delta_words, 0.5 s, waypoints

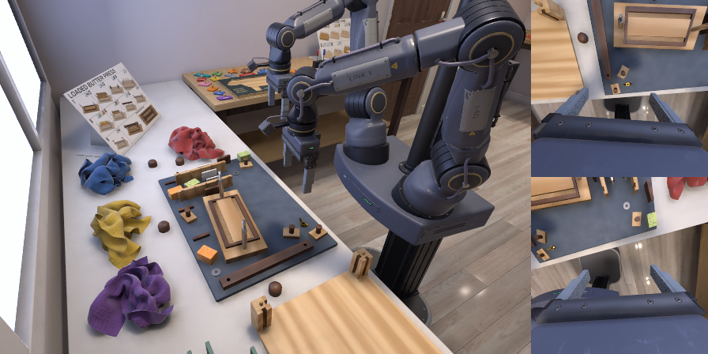R 47 413 973, 0 100 0, -32 0 95, 110. L 86 442 633, 0 100 0, -32 0 95, 110. Base. Camera 1486, 1 58 81, 100 -2 0

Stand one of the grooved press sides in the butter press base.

R left 4 down 1 near 5 tipaway 0 L left 4 down 2 near 5 tipaway 0 B573533597
